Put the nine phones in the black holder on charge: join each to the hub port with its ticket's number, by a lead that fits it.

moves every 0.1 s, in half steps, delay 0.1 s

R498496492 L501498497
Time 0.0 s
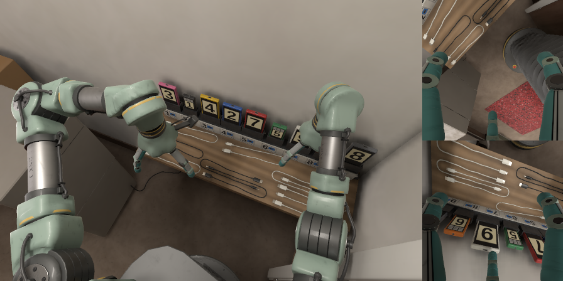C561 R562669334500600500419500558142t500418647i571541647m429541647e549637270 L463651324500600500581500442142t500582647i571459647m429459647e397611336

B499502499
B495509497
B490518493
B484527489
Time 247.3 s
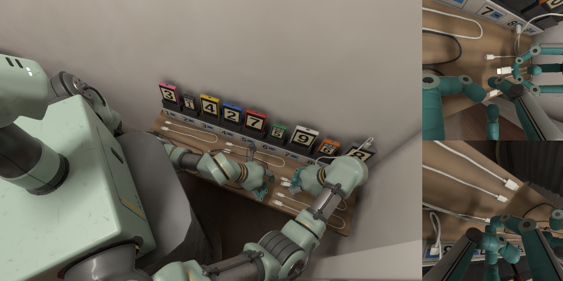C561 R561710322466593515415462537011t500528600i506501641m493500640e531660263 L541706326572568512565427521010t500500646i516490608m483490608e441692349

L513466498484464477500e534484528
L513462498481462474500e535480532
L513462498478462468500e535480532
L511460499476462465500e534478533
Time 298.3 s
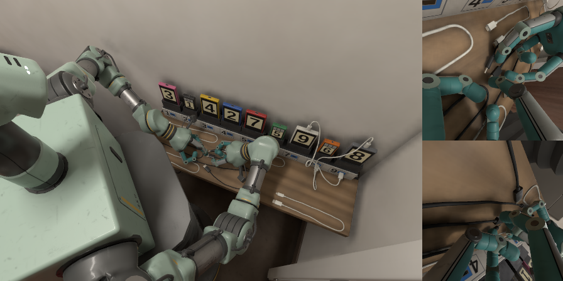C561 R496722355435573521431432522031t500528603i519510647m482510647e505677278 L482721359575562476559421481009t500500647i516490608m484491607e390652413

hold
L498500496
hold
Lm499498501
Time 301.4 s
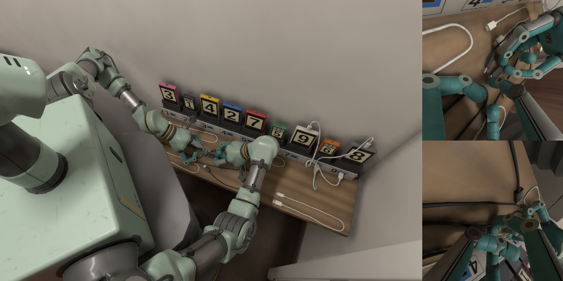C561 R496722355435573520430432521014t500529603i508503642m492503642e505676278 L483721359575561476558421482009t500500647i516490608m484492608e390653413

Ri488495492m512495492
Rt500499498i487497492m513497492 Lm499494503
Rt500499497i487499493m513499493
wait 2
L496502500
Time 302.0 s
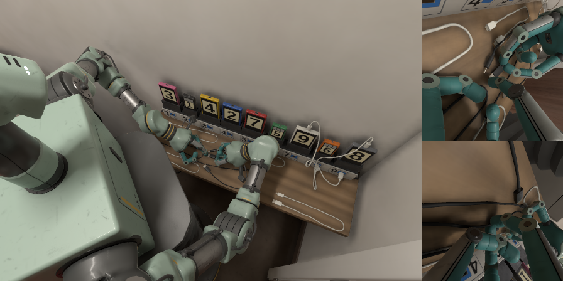C561 R496722355435573520430432521012t500527600i508501641m493501641e505676278 L483721359575561476559421482009t500500647i516490608m484491608e390653413

Rt500500501 L492498502
L486488502
R498494496 L478476506
R498490496 L468460507
R498482496 L462446509m499500500
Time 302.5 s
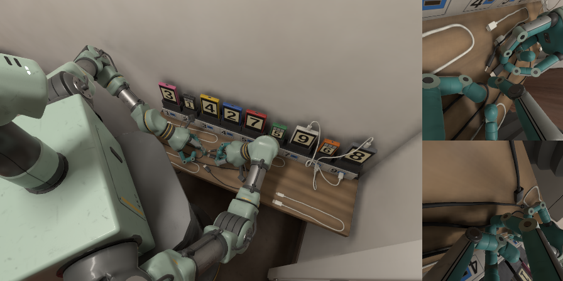C561 R496722355435573520430432521012t500527601i508501641m493501641e505677278 L480719360575561476559421482011t500500647i516490608m483486610e387650414

R498476496 L462448509m500504498
R499470498 L470456508
R499468498 L481472502
R499470498 L491484500
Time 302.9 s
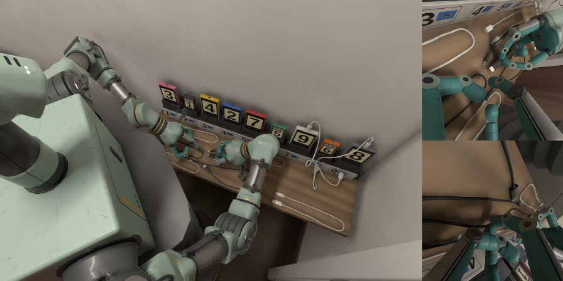C561 R496718355435573520430432521012t500528601i508501641m493501641e507676278 L475711361576561477558421482010t500500647i516490608m483489609e383643416

R499474498
R498482496
R499488498
hold
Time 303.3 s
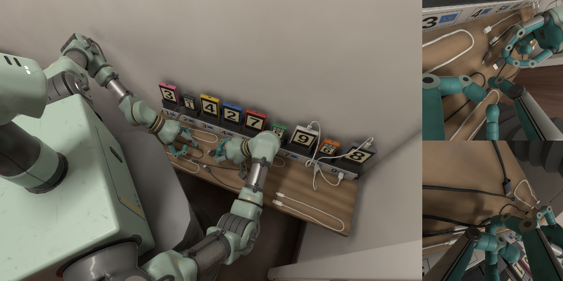C561 R496715355435573520430432521012t500528601i508501641m493501641e508675277 L474710361576561477558421482010t500500647i516490608m483490609e383642416

R499494498
Rt500500498
hold
hold
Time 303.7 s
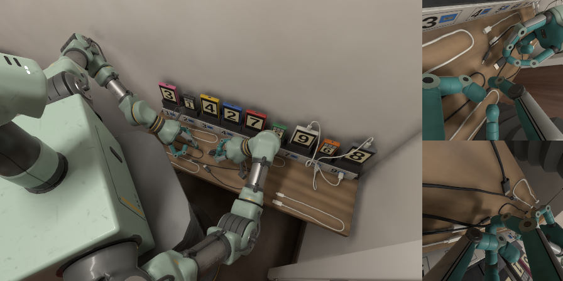C561 R496714355435573520430432521012t500527600i508501641m493501641e508675277 L474710361576561477558421482010t500500647i516490608m483490609e383642416

hold
Re514490498
Rt500500501e530482492
Re539476488
R500498496e541474489
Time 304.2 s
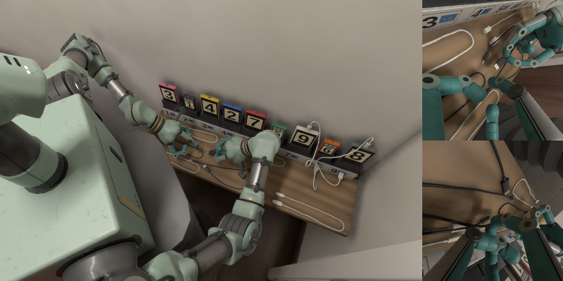C561 R496714355435573520430432521012t500528599i508501641m493501641e512673276 L474710362576561477558421482010t500500647i516490608m483490609e383642416

R501490493500502500500e539476484 L507494497497496499500
R500480487502504499500e535482476 L517490494495492498500
R501464470503512501500 L540482490491484495500
R500450449505522502500 L559474485486476494500
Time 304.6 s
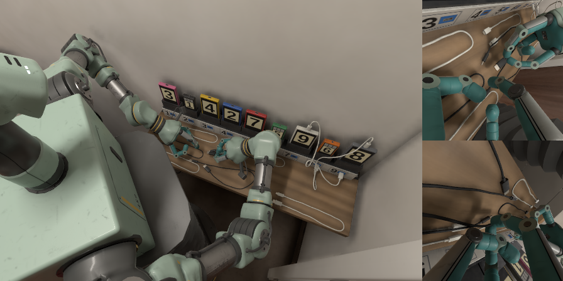C561 R496713354435573521430432522012t500527600i508501641m493501641e518670272 L476709361577560477558420485010t500500647i516490608m483490609e384644416

R499440425505532502500 L580466481482468491500
R500436407508538503500 L592462478478462491500
R501436395508544503500 L597458475477458489500
R501436391509546505500 L600458476475458490500
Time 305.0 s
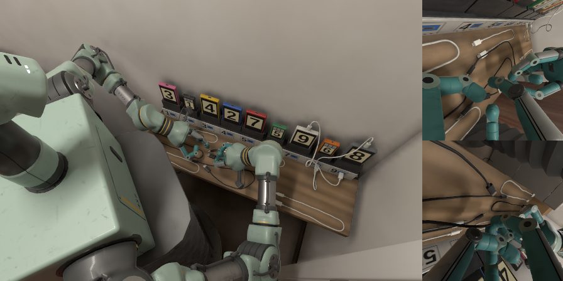C561 R496704343440572535435431532012t500528600i508501641m493501641e521674251 L489705359583555486555417503010t500500647i516490608m483490609e390656411

R501436391509546505500e489512348 L600456476475458490500
R499436392509546505500e479506350 L600458478475458490500
R499436392509546505500e472498354 L600458476475458490500
R499436392509546505500e467488354 L600458476477458489500
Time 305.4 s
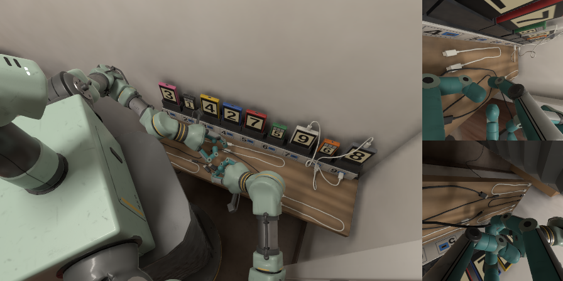C561 R497694326450569553447428544012t500527600i507501641m493501641e519675226 L505698356587549498547416527010t500500647i516490608m483490609e402671401

R501438395508546503500e463482358 L601456475476458487500
R501442402510546502500 L602458477476458487500
R512460428510546502500 L602458477474458488500
R527480458511546504500 L600458478475458490500
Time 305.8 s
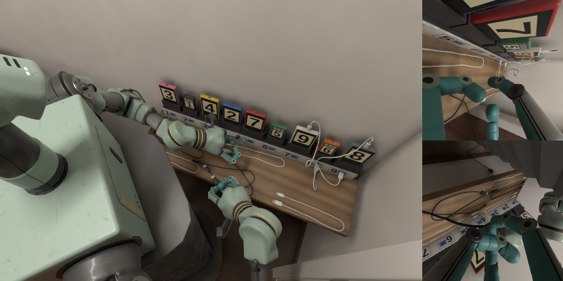C561 R498685310466565568461425553012t500528600i507501641m493501641e512672204 L522691353589543513533418548010t500500647i516490608m483490609e418684384

R545506501509546505500 L596458478475460490500
R559530536508548503500 L591460481478462491500
R570546562508548503500e440566551 L573468485482468491500
R573554573508548503500e435574572 L555474489486476494500
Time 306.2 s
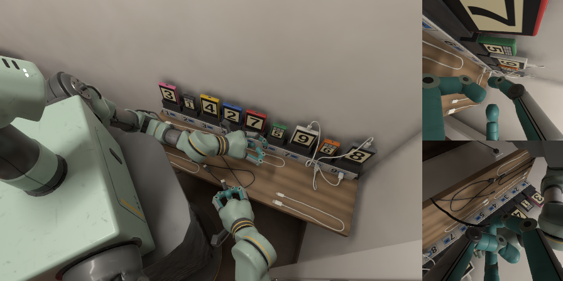C561 R506686310483561577477421557012t500528600i507501641m493501641e503677202 L538685350587541527516425564010t500500647i516490608m483490609e434690366

R575556577508548503500 L530484494
R573556578507548501500
R574556580509548500500
R575556582509548500500
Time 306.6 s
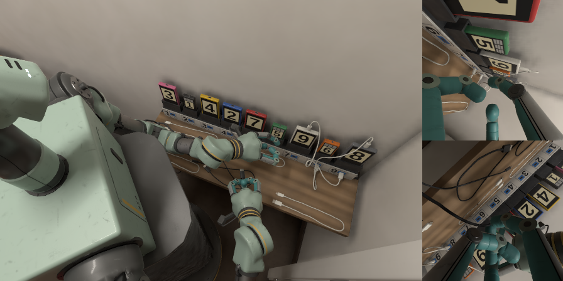C561 R520695323503557582494418557012t500527600i507501641m493501641e493688215 L544683349586541532509428569010t500500647i516490608m483490609e439691361

R575558582507548501500e429546614
R574558580507548501500
R567558579507542501500
R559556576505536502500
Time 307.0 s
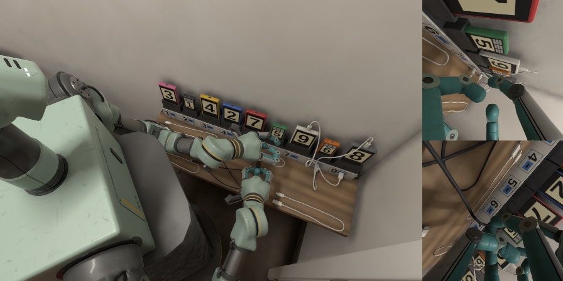C561 R533705336524553581509416553012t500528600i507501641m493501641e482695233 L544683349586541532509428569010t500500647i516490608m483490609e439690361

R545546565504524500500
R531534551502516499500
R519520531
hold
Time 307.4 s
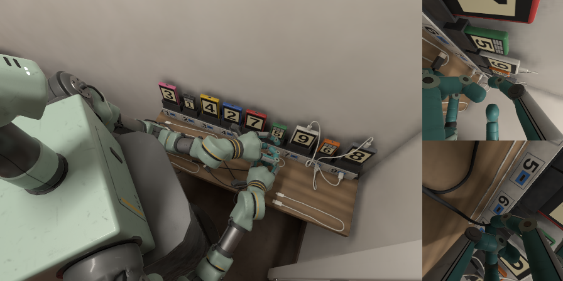C561 R541712346535552578517415549012t500527600i507501641m493501641e479695245 L544683349586541532509428569010t500500647i516490608m483490609e439690361

hold
hold
hold
hold
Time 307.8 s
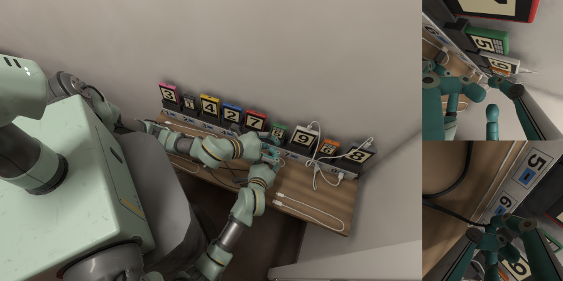C561 R541713347536552578517415549012t500528600i507501641m493501641e479695245 L544683349586541532509428569010t500500647i516490608m483490609e439690361

hold
R498496501 L498498501
R496496502
L498496501
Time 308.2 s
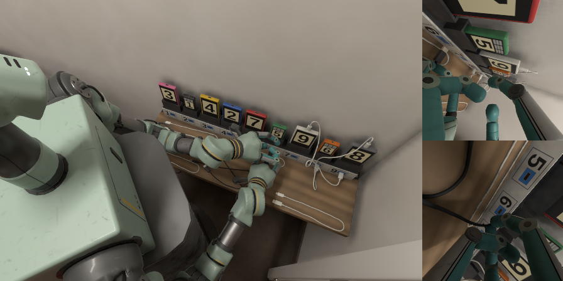C561 R541713347536552578517415549012t500528600i507501641m493501641e479695246 L544683349586541532509428569010t500500647i516490608m483490609e439690361

hold
hold
hold
R494494487 L496500502496498497500
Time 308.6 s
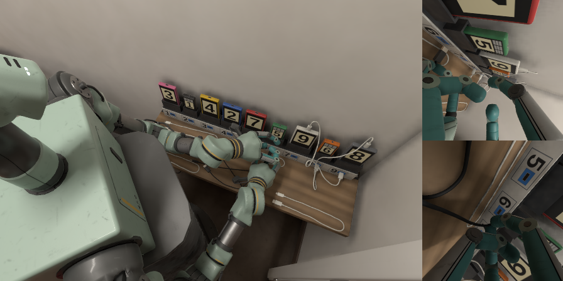C561 R541713347536552578517415549012t500527600i507501641m493501641e479695246 L544683349586541532509428569010t500500647i516490608m483490609e439690361

R488490475497498499500 L492504506493496495500
R485488465494498496500 L484510512486494489500
R483490466493498495500 L477516516481492483500
R491498482493500495500 L470522521473490477500
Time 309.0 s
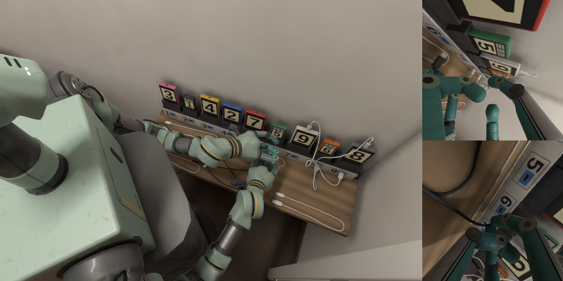C561 R539712343536553577515416551012t500528600i507501641m493501641e478696242 L542684351587539532504432573010t500500647i516490608m483490609e435691362

R500510504493500495500 L469526524470490475500
R508520525494500496500 L467528527467490474500
R513524536 L467528527467490474500
R513520536496500497500 L465528528466488472500
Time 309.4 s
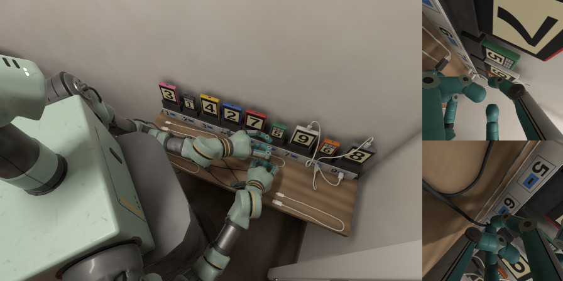C561 R540715345537555575513417554012t500527600i507501641m493501641e478696245 L537689355590531531490446584010t500500647i516490608m483490609e423693364

R510514531 L466528525466488472500
R508508521 L467526525467488474500
R504502513 L470524521472490478500
L477518516478492482500
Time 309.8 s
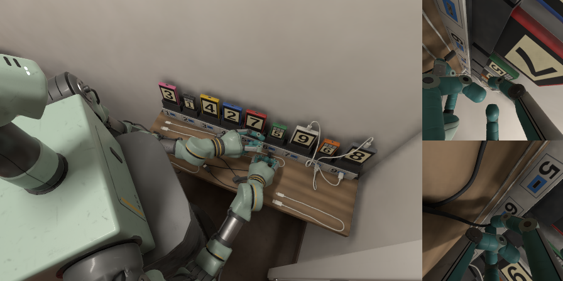C561 R542717349538555574513418555012t500528600i507501641m493501641e480695249 L532693359592524531478465591010t500500647i516490608m483490609e413694362

R501498502 L483512510485494487500
L490506507
L495502503496498495500
hold
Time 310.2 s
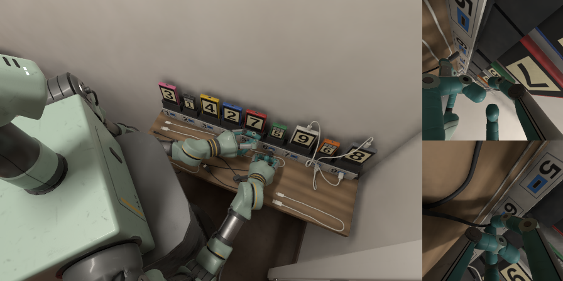C561 R542717350538555574513417555012t500528600i507501641m493501641e480695249 L530695361592521532474473593010t500500647i516490608m483490609e409695360

hold
L499498498
hold
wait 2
R501498502
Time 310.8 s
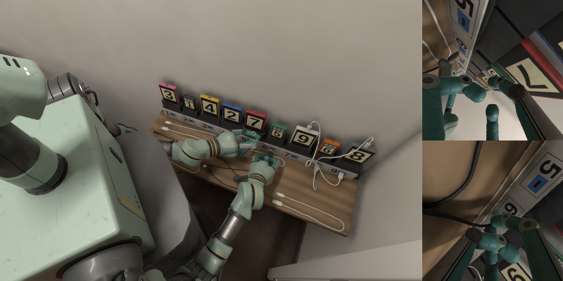C561 R542717350538555574513417555012t500528600i507501641m493501641e480695249 L530695361592520532473473593010t500500647i516490608m483490609e409695360

R502498504
R501496506
R502496508
R503496510
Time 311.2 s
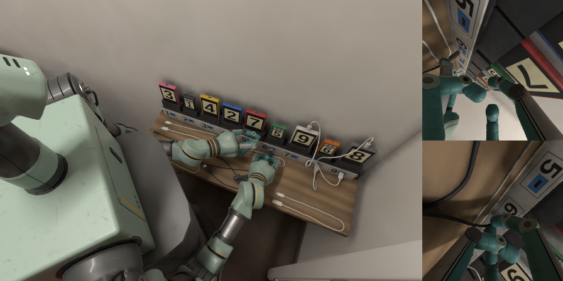C561 R543717351538555574513418555012t500528600i507501641m493501641e480695250 L530695361592520532473473593010t500500647i516490608m483490609e409695360

R505494511
R505494515
R507492519
R508492521t500500499
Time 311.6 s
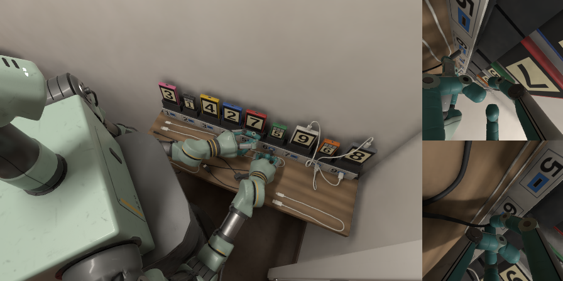C561 R543717352538556574513418555012t500527600i507498639m493498640e481694252 L530695361592520532473473593010t500500647i516490608m483490609e409695360

R507492523i488502495m512502495
R508492525
R507490528i489505496m512505496
R509490531t500500501i489506497m512506497
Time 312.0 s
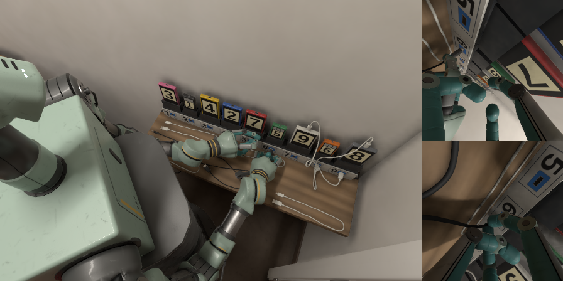C561 R544717354538556574513418556014t500527599i507495638m493495638e482694254 L530695361592520532474473593010t500500647i516490608m483490609e409695360

R509488533502498499500
R510492531
R511492532t500501502m508505499
R510492531502500499500i491507499
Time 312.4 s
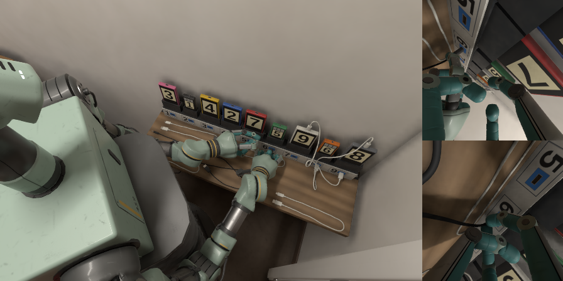C561 R545716355537556574513418556017t500528600i508492636m493492636e484693256 L530695360592520532473473593010t500500647i516490608m483490609e409695360

R509494527t500500499
R505496520
R501498511
R497500504m505506501
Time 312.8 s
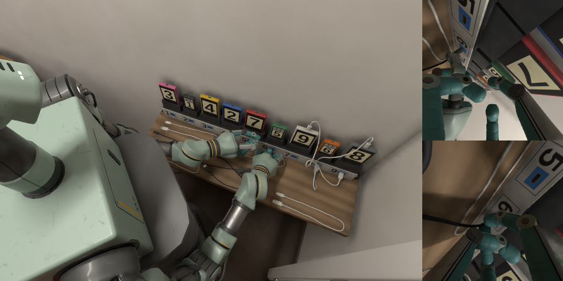C561 R545716356537557573513418556019t500528599i508490635m493491635e484693256 L530695360592520532473473593010t500500647i516490608m483490609e409695360

R494502496
R494502492
R494502492t500500501i491507499
R495500494t500500502i491505498m507502498
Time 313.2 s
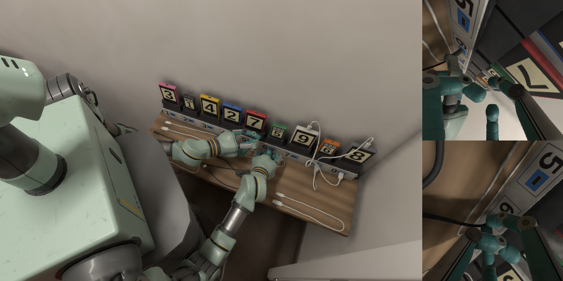C561 R544717354537556574513418556014t500528599i507495637m492495637e483694254 L530695361592520532473473593010t500500647i516490608m483490609e409695360

hold
Ri491503497m508501497
Rt500500498i490502496
Rm508501497
hold
Ri509505505m491505503
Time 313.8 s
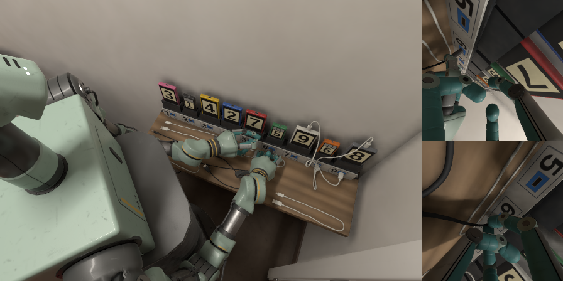C561 R544717354537556574513418556013t500528599i506496638m492497638e482694253 L530695361592520532473473593010t500500647i516490608m483490609e409695360

Ri507504501m494503499
Rt500500501
Ri506504500m493504501
Rt500500502i507505502m491506504
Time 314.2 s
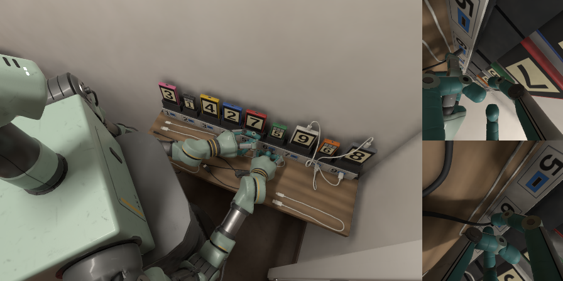C561 R544717354537556574513418556021t500528600i513500639m485500638e482694253 L530695361592520532473473593010t500500647i516490608m483490609e409695360

Rt500500502i509507504m491505504
Rt500500501i511508506m495503502
Rt500500498i508508505m499503503
Ri500504503m503503502
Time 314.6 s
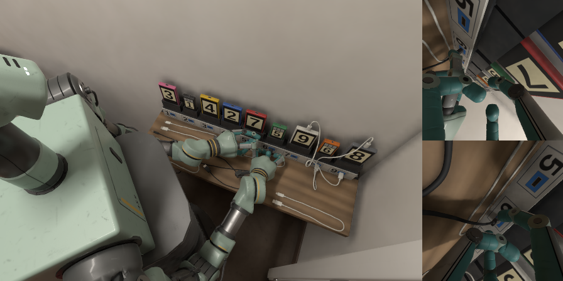C561 R544717354537556574513418556034t500528601i523508644m478505642e482694253 L530695361592520532473473593010t500500647i516490608m483490609e409695360

R499498498i496502502m505503502
Rm503503502
Ri497500501m502502502
Rt500500501
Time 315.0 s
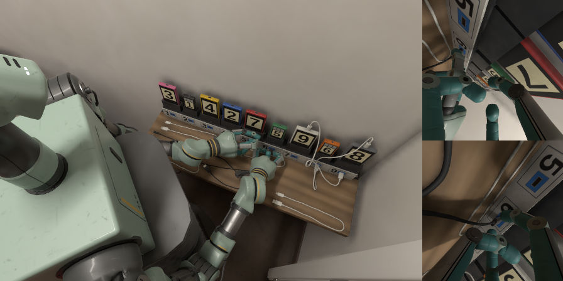C561 R544717354537556574513418556031t500528599i519510647m482510646e482694253 L530695361592520532473473593010t500500647i516490608m483490609e409695360

hold
Rt500500502m500501501
R499496498 L496498497503502501500
R498492496t500500502 L491498495506506504500
R497484493 L481500493512512506500
R495472489 L469500491518518509500
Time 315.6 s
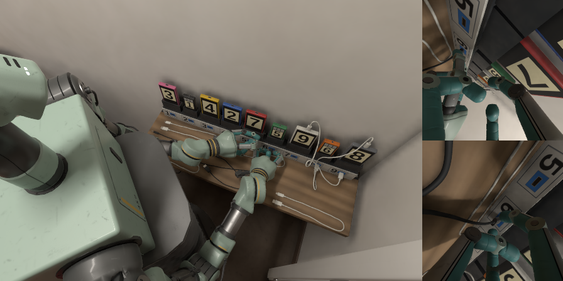C561 R544716354537556574512418556031t500528602i519510647m481511647e482694253 L529695361593521530476470593010t500500647i516490608m483490609e408694362

R489464486500496500500e500502496 L458502487526524512500
R483462484497490499500 L452502483529530515500
R476468487496480500500 L449504482533532517500
R469480491494470501500 L447504481533534517500
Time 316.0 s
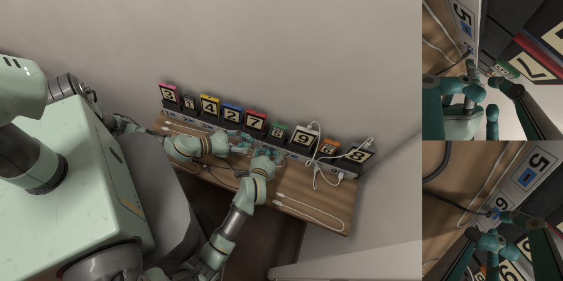C561 R542711352534557575510418557031t500528602i519510647m481511647e483694251 L522696358595524520493455589010t500500647i516490608m483490609e402690373

R462490496491460500500 L447504481535534517500
R459498498489456501500 L447504481535534517500
R457502499489454501500 L447504481535534517500
R456502497487452502500 L447504481533532517500
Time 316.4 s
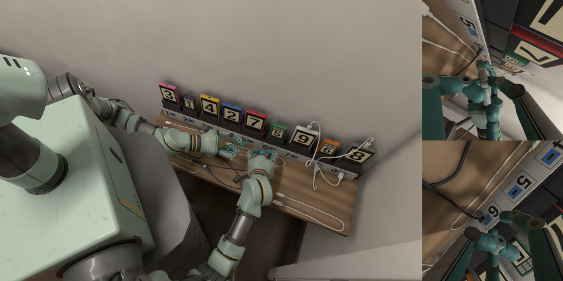C561 R535710352517561578496422562031t500528602i519510647m481511647e492692246 L514697355595531507514439578010t500500647i516490608m483490609e398682386

R456504497487452502500 L447504483533532517500
R455502499487452502500 L450506484533534517500
R464502499492460502500 L459506489528528513500
R477500498494474501500 L472504493518518509500
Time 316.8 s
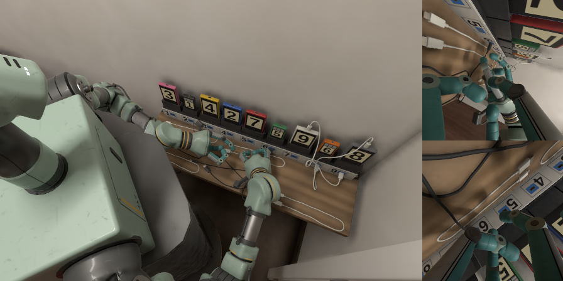C561 R528711352497566575480426564031t500528602i519510647m481511647e502688244 L506699352592539497532429562010t500500647i516490608m483490609e396674397

hold
hold
hold
hold
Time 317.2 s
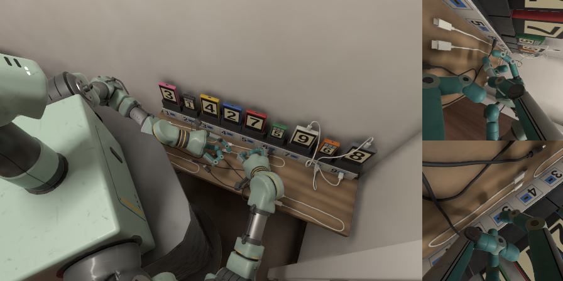C561 R526712352492567574477427564031t500528602i519510647m481511647e504687244 L504699352591541495536427558010t500500647i516490608m483490609e396672399

hold
hold
L501496497
L502496495
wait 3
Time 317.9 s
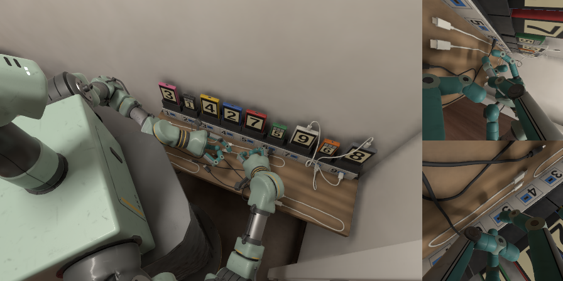C561 R526712352492567574477427564031t500528602i519510647m481511647e504686244 L505699352591541495536427559010t500500647i516490608m483490609e397672399

hold
Le495504494
Le482516476
Le468530456
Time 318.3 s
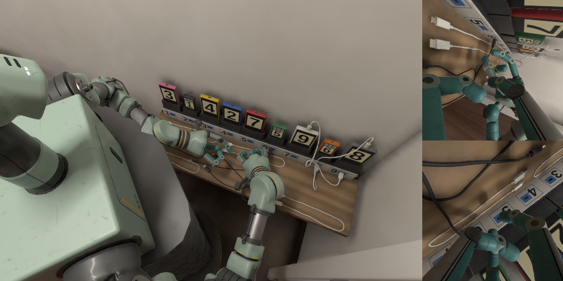C561 R526712352492567574477427564031t500528602i519510647m481511647e504686244 L505699352591541495536427558010t500500647i516490608m483490609e396673397

Le461538441
Le462540434
Le463540429
Le466538425
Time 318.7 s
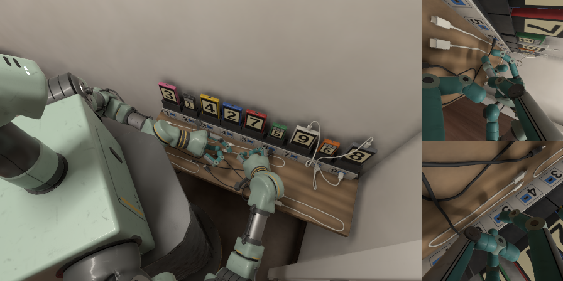C561 R526712352492567574477427564031t500528602i519510647m481511647e504686244 L505699352591541495536427558010t500500647i516490608m483490609e389679387

Le471538421
Le474536419
Le480530432
hold
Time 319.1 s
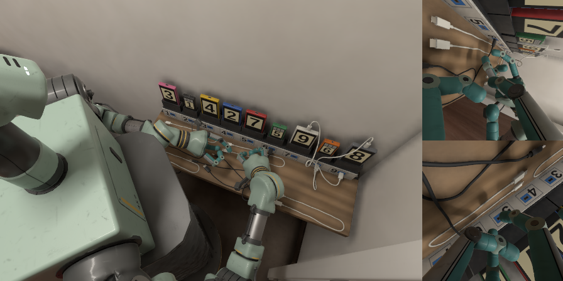C561 R526712352492567574477427564031t500528602i519510647m481511647e504686244 L505699352591541495536427559010t500500647i516490608m483490609e385685375

hold
hold
hold
hold
R484500499497484499500 L486506502512510506500
